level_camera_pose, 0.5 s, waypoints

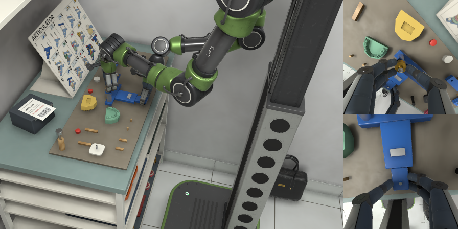R -36 1058 1221, -20 98 4, 20 0 98, 28, tips 0 -23 145, 12 22 146, -12 22 145. L -175 984 1200, 0 100 -1, -42 1 91, 17, tips 0 19 145, 12 -16 146, -12 -15 146. Base. Camera 1947, 5 68 73, 100 -8 0
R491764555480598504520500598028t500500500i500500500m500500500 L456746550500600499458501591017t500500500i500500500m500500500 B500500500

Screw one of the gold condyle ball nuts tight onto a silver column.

R491765555480598504520500598013t500524490i500482494m500480493 L457746550500600500574500567000t500491497i500506498m500507497
